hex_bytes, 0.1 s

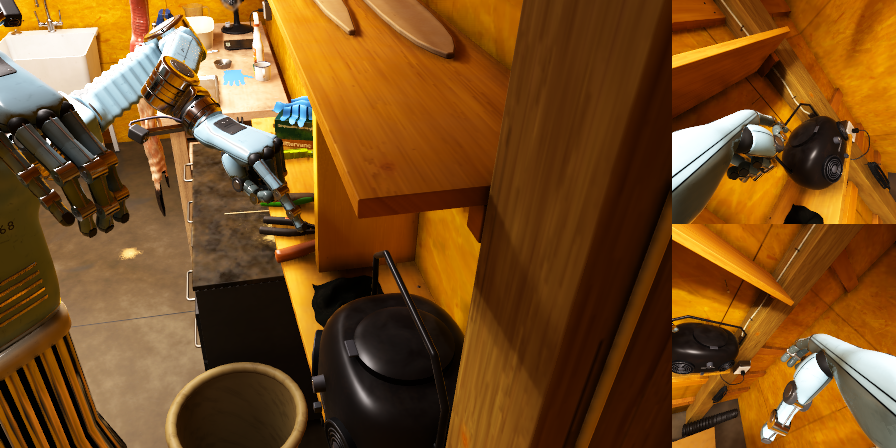R -269 310 510, 0 100 0, 83 0 -55, 108, tips 16 23 126, 25 155 127, 7 155 127, -11 156 122, -28 156 103. L -104 483 742, 16 98 -15, -81 21 55, 0, tips 34 -119 85, 32 -167 127, 6 -63 69, -9 -58 63, -22 -57 57. Camera 740, 0 56 83, 100 0 0

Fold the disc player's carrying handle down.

7FF80080080080080000080080080080080080080080080080080080080080080078E7E88327E981377CFFF800800800800800800800800800800800800800800800
